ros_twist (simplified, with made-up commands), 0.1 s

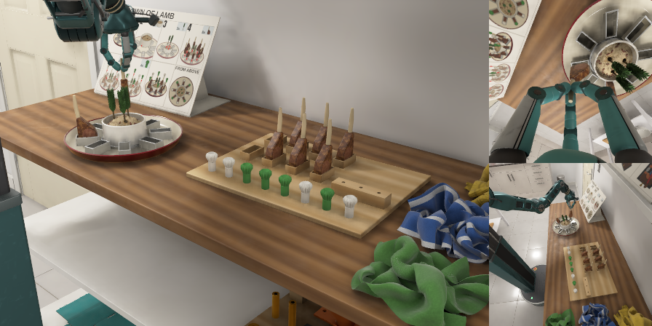R 518 418 1036, 5 6 -100, -98 -19 -6, 3, tips 0 -8 152, 9 5 152, -10 6 152. Base. Camera -402 -833 1415, 68 61 -40, 66 -75 -1

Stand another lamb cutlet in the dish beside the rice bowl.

twist: {linear: {x: -0.007, y: 0.014, z: -0.080}, angular: {x: 0.00, y: 0.00, z: 0.00}}
gripper: {position: 0.015}
thumb: {thumb_x: 0.000, thumb_y: 0.011, thumb_z: -0.001}
index: {index_x: -0.010, index_y: -0.010, index_z: -0.010}
middle: {middle_x: 0.010, middle_y: 0.000, middle_z: -0.010}
cmd_vel: {linear: {x: 0.000, y: 0.000}, angular: {z: 0.00}}
